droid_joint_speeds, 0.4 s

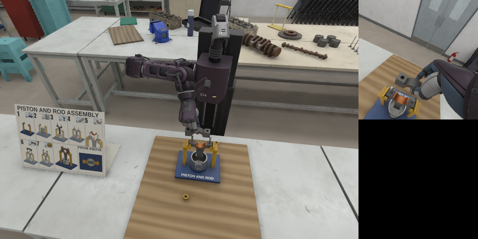R joints 116 32 -89 106 85 -69 80, 496 20 275, -4 33 -94, 99 11 0, 7, tips 13 26 104, 14 54 105, 6 38 53, -9 36 47, -19 35 43. Torso joints 560. Base. Camera 998 111 789, -70 -23 -68, -30 95 0

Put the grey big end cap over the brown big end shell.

[0.00, -0.05, -0.02, 0.16, -0.11, -0.01, 0.22, 1.00, 0.000, 0.000, 0.000, 0.000, 0.000, 0.000, 0.000, 0.000, 0.000, 0.000, 0.000, 0.000, 0.000, 0.000, 0.000, 0.000, 0.000, 0.000, 0.000]
